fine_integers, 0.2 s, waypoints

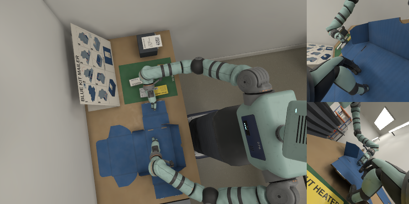R 464 -251 22, 1 46 -89, 1 89 46, 25, tips 14 13 90, 13 66 91, 5 36 63. L 493 -21 13, 0 0 -100, 2 100 0, 37, tips 13 -12 104, 18 -60 105, 4 -63 105. Base. Camera 516 -93 1209, -5 -15 -99, -98 18 2
46358,-25100,2227,198,30438,7505,2541,1365,1296,9034,1317,6586,9120,534,3608,6275,49288,-2139,1259,276,31374,-8,3672,1312,-1239,10430,1750,-6007,10477,378,-6335,10482,0,0,0

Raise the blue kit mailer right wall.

46533,-24964,3449,222,29955,9420,2459,1348,1412,9019,1326,6613,9138,536,3609,6286,49211,-1970,-139,283,31443,-248,3780,1280,-1442,10495,1750,-6406,10521,336,-6466,10534,-1,-8,0
